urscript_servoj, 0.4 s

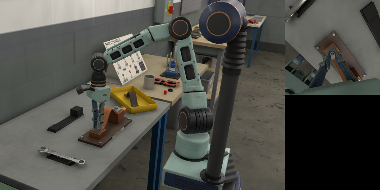R joints 52 26 68 112 -27 60 -36, 446 29 71, 0 1 -100, 90 -44 -1, 16. Torso joints 252. Base. Camera -135 1114 704, 31 -88 -37, -93 -36 7
servoj([0.9054, 0.4451, 1.1857, 1.9588, -0.4628, 1.0536, -0.6284])
rq_move(225)
set_torso([0.252])
set_base([0.000, 0.000, 0.0000])

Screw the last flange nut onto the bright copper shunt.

servoj([0.7445, 0.3451, 0.9534, 1.9566, -0.3200, 1.0064, 0.1412])
rq_move(237)
set_base([0.000, 0.000, 0.0001])
